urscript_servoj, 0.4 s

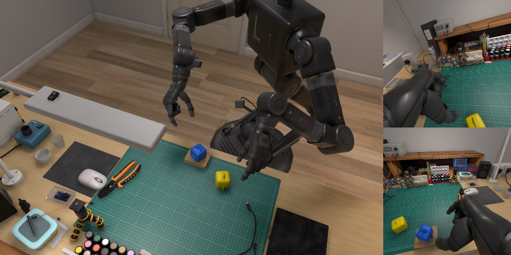R joints 89 4 -84 77 63 -47 74, 541 210 169, -17 55 -81, 95 30 0, 42, tips 15 8 124, 15 85 125, 6 44 74, -10 40 66, -22 40 59. L joints 14 55 11 125 22 -102 84, 447 480 167, 39 -3 -92, -35 -93 -12, 41, tips 15 -8 124, 15 -85 126, 6 -44 74, -10 -40 66, -22 -39 60. Torso joints 221. Camera 804 898 929, -27 -62 -74, -92 38 2
servoj([1.5476, 0.0659, -1.4633, 1.3417, 1.1020, -0.8207, 1.2902]) # right
rq_move(144) # right
set_thumb([0.015, 0.008, 0.124]) # right
set_index([0.015, 0.085, 0.125]) # right
set_middle([0.006, 0.044, 0.074]) # right
set_ring([-0.010, 0.040, 0.066]) # right
set_little([-0.022, 0.040, 0.059]) # right
servoj([0.2525, 0.9616, 0.1884, 2.1856, 0.3806, -1.7724, 1.4591]) # left
rq_move(145) # left
set_thumb([0.015, -0.008, 0.124]) # left
set_index([0.015, -0.085, 0.126]) # left
set_middle([0.006, -0.044, 0.074]) # left
set_ring([-0.010, -0.040, 0.066]) # left
set_little([-0.022, -0.039, 0.060]) # left
set_torso([0.221])

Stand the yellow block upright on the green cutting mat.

servoj([1.5476, 0.0663, -1.4633, 1.3427, 1.1017, -0.8210, 1.2906]) # right
rq_move(145) # right
set_ring([-0.010, 0.040, 0.065]) # right
set_little([-0.021, 0.039, 0.058]) # right
servoj([0.2510, 0.9655, 0.1970, 2.1766, 0.3844, -1.7655, 1.4517]) # left
set_middle([0.006, -0.044, 0.073]) # left
set_little([-0.021, -0.039, 0.060]) # left
